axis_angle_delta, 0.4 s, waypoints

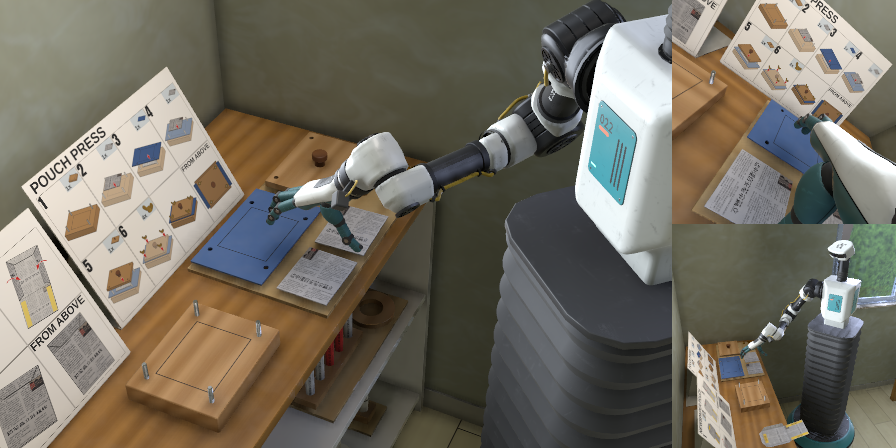R 338 -423 891, 6 1 -100, 71 -70 3, 96, tips 15 -36 106, 21 130 107, 4 130 108, -13 131 104, -31 124 85. Base. Camera 699 841 2001, -23 -74 -63, -95 31 -1

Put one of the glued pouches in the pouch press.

position: -0.8 -0.7 0.1; rotation: -0.47 0.69 -0.55 3.0; thumb: 0.0 0.0 0.0; ring: 0.0 0.0 0.0; little: 0.0 0.0 -0.1
base: 0.0 0.0 0.0
